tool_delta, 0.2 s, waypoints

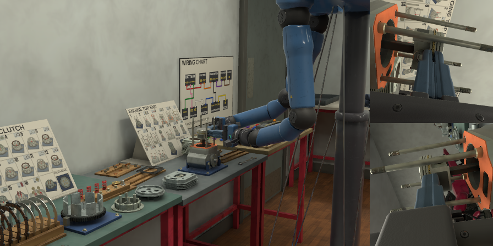R 107 394 2145, -57 1 -82, 0 100 1, 0. L 120 394 2074, -83 -1 56, 0 -100 -1, 2. Base. Camera 1349, 0 17 99, 100 0 0

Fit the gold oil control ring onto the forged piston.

R500500500500500500501 L501500500500501500515 B500500500
